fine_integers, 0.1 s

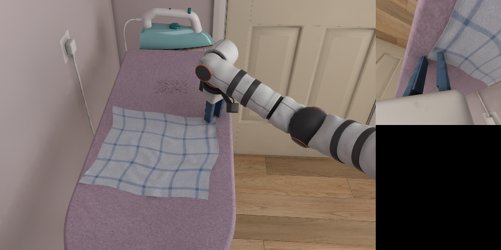R 405 -585 894, 10 -8 -99, 68 73 1, 27. Camera 418 246 1562, 4 -76 -64, -100 -6 0
40453,-58543,89378,11066,28060,-640,2691

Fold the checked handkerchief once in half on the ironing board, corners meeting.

40440,-58561,89222,11080,28075,-673,2691
